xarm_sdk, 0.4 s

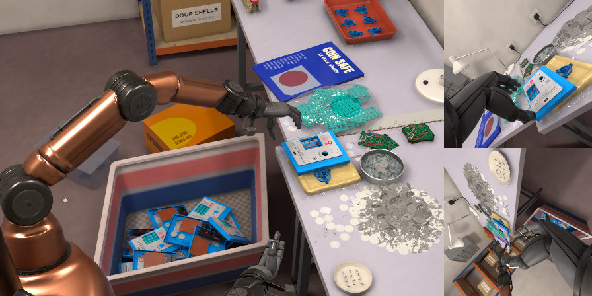R 574 7 157, 49 79 37, 20 31 -93, 47, tips 12 10 104, 18 69 106, 3 69 105, -10 69 102. L 702 409 107, 30 -1 -95, -95 -11 -30, 58, tips 12 -4 105, 17 -74 106, 3 -74 105, -11 -75 102. Camera 283 -954 1419, 12 71 -70, 98 -19 -2
right.set_servo_cartesian([573.7, 6.7, 156.5, -68.1, -0.2, -32.1])
right.set_gripper_position(491)
right.move_thumb(12.4, 9.7, 104.4)
right.move_index(17.6, 69.1, 105.8)
right.move_middle(3.4, 68.6, 105.0)
right.move_ring(-10.3, 69.0, 102.2)
left.set_servo_cartesian([702.2, 409.1, 106.6, -162.5, -2.4, -84.1])
left.set_gripper_position(612)
left.move_thumb(12.0, -3.6, 104.7)
left.move_index(17.3, -74.2, 105.6)
left.move_middle(3.2, -74.4, 105.3)
left.move_ring(-10.5, -75.0, 101.9)

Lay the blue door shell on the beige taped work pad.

right.set_servo_cartesian([574.0, 6.7, 157.1, -68.1, -0.2, -32.1])
right.set_gripper_position(492)
right.move_thumb(12.4, 9.8, 104.4)
right.move_index(17.6, 69.0, 105.9)
right.move_ring(-10.3, 68.6, 101.6)
left.set_servo_cartesian([685.5, 406.5, 129.5, -157.6, -2.3, -83.6])
left.set_gripper_position(616)
left.move_thumb(12.0, -2.8, 104.6)
left.move_index(17.3, -74.4, 105.5)
left.move_middle(3.3, -74.2, 105.3)
left.move_ring(-10.6, -75.5, 101.8)
